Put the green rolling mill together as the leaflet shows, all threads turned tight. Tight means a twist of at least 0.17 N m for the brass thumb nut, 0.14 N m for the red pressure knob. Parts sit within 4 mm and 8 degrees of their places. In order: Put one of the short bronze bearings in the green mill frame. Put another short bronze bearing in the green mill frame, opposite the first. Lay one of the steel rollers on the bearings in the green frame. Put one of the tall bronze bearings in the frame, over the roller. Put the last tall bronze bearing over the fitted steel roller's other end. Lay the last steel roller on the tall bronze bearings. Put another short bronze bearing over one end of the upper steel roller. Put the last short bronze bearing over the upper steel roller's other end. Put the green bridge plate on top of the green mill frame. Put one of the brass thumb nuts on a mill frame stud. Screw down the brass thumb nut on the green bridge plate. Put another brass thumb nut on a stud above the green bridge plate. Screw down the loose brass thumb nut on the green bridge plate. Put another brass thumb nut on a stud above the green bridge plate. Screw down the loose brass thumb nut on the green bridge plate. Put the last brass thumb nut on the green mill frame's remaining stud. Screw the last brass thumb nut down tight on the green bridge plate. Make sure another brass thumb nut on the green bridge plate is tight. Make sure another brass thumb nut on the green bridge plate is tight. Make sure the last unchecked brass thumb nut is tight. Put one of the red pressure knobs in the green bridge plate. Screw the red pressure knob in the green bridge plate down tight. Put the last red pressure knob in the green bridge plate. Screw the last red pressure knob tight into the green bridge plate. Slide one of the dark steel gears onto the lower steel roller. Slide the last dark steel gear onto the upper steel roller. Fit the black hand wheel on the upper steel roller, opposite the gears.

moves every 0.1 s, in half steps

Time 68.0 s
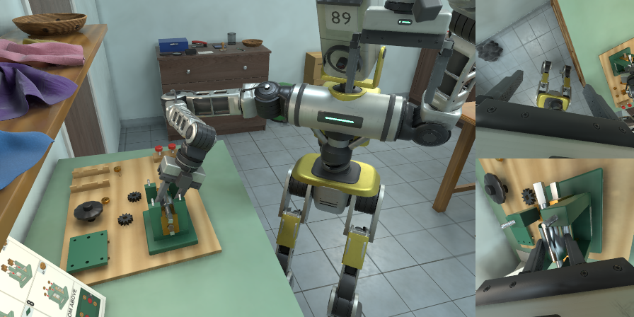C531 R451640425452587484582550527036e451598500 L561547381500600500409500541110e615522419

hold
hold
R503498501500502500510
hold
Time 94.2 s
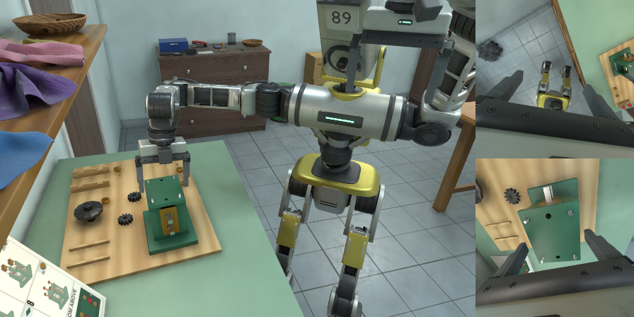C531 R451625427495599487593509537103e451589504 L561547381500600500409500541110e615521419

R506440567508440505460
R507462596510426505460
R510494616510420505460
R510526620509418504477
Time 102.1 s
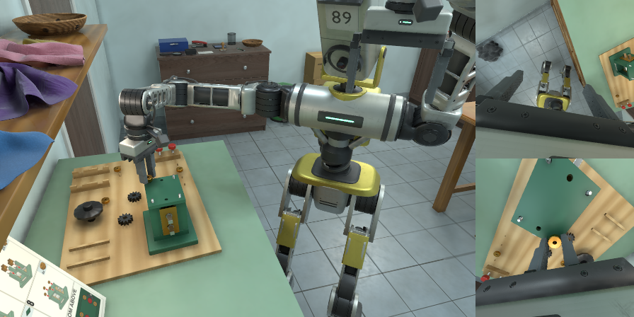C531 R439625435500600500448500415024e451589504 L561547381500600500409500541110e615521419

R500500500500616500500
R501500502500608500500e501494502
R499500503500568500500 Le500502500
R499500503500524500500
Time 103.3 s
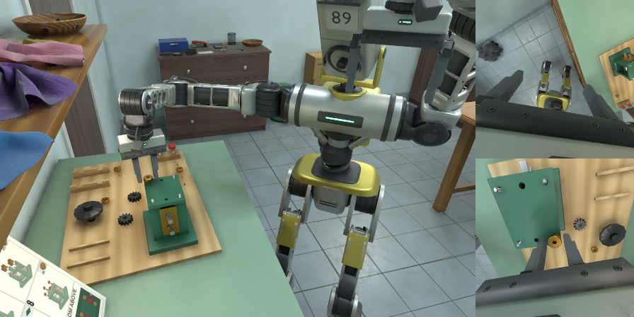C531 R439625435500600500410500456032e451589504 L561547381500600500409500541110e615521419

R500500500500408500500
R500500500500390500500
R500500500500388500500
R500500500500386500500
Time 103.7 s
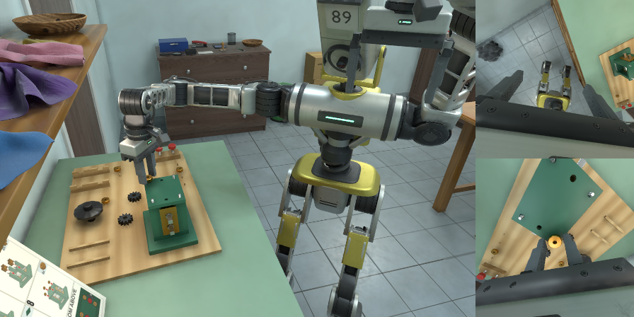C531 R439625435500600500472500404032e451589504 L561547381500600500409500541110e615521419

R500500500500386500500
R500500500500386500500
R500500500500386500500
R500500500500386500500e501494502 Le500502500
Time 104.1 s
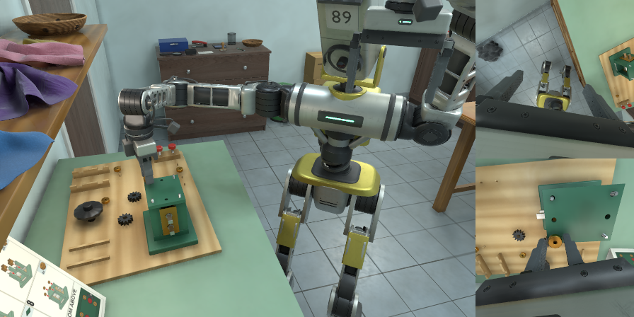C531 R439625435500600500556500417032e451589504 L561547381500600500409500541110e615521419

R500500500500386500500
R500500500500388500500
R500502500500388500500
R500500500500386500500
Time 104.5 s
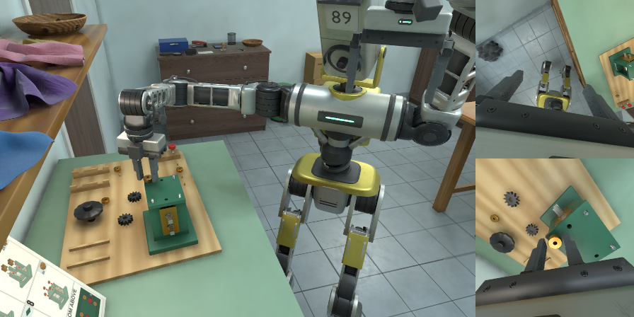C531 R439625435500600500599500489032e451589504 L561547381500600500409500541110e615521419

R500498500500386500500
R500500500500386500500
R500500500500386500500
R500500500500386500500
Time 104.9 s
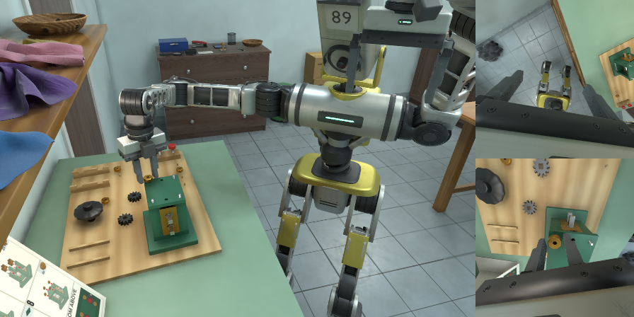C531 R439625435500600500572500569032e451589504 L561547381500600500409500541110e615521419

R500500500502386499500
R500500500502386499500e503496501
R500500500500386500500
R500500500500386500500
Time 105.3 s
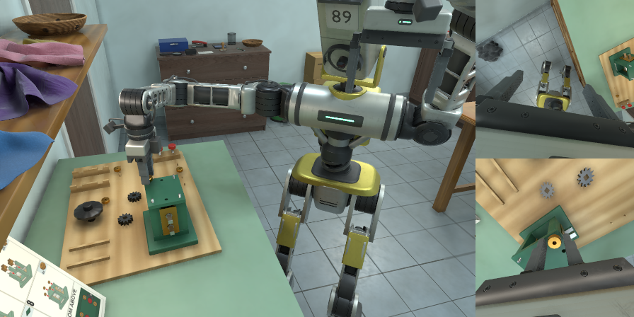C531 R439625435500600500493500600032e451589504 L561547381500600500409500541110e616521419

R500500500502386499500
R500500500502388499500
R500500500499396498468
R500500500500434500500
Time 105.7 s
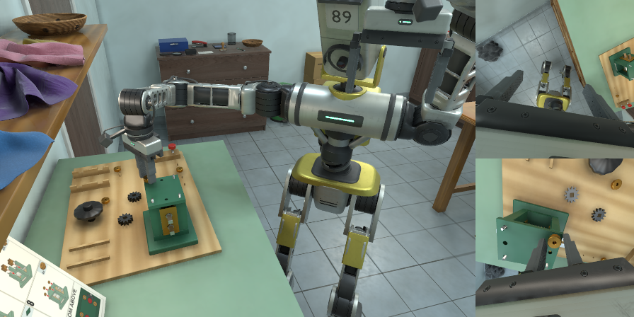C531 R439625435500600500424500565024e451589504 L561547381500600500409500541110e616521419

hold
R500500500500496500500
R500500500500508500500
R500500500500550500500
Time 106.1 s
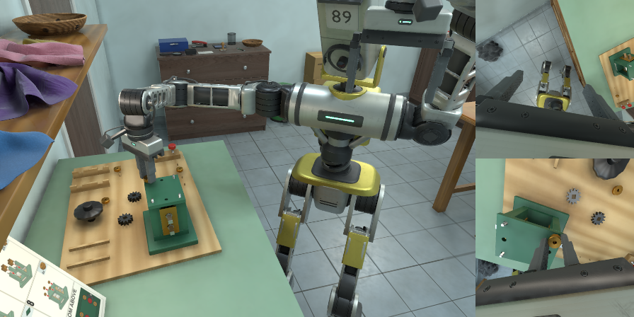C531 R439625435500600500423500564024e451589504 L561547381500600500409500541110e616521419

R498500501500594500500
R498500501500612500500e501494502 Le500502500
R498500501501616502500
R498500501500616500500
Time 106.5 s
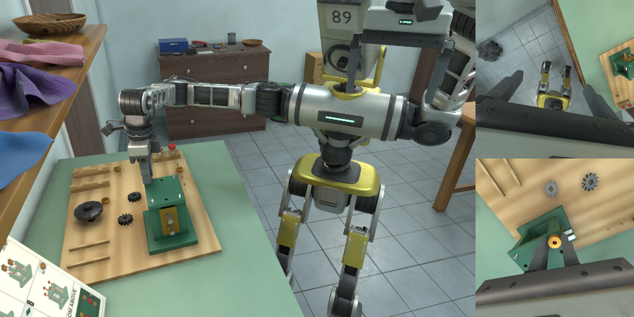C531 R439625435500600500491500600024e451588504 L561547381500600500409500541110e616521419

R498500501500616500500
R498500501501616502500
R498500501501616502500
R498500501501616502500
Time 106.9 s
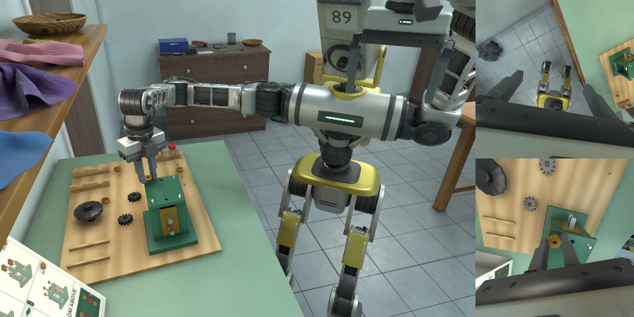C531 R439625435500600500571500570024e451589504 L561547381500600500409500541110e615521419

R499500503500618500500
R499500503500618500500
R499500503501616502500e501494502 Le500502500
R499500503501616502500
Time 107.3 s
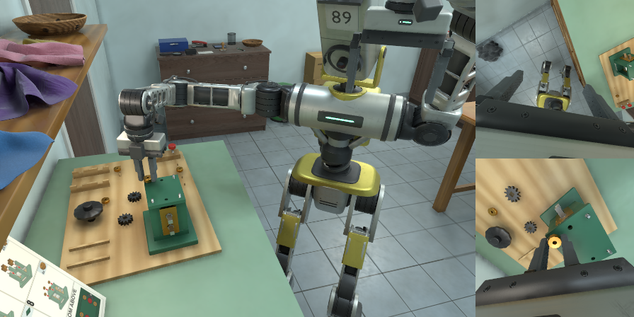C531 R439625435500600500597500477024e451589504 L561547381500600500409500541110e615521419

R499500503500616500500
R501500502500616500500
R501500502501616502500
R501500502502616499500
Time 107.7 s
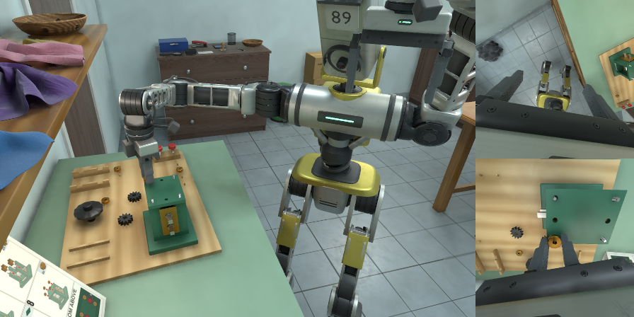C531 R439625435500600500543500410024e451589504 L561547381500600500409500541110e615521419

R501500502502616499500
R501500502500616500500
R501500502500616500500
R501500502502616499500e503494501
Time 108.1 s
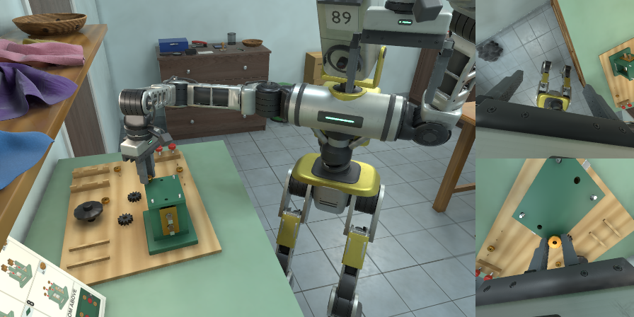C531 R439625435500600500468500405024e451589504 L561547381500600500409500541110e615521419

R500500500500616500500
R500500500500616500500
R500500500502608499500
R500500500500566500500
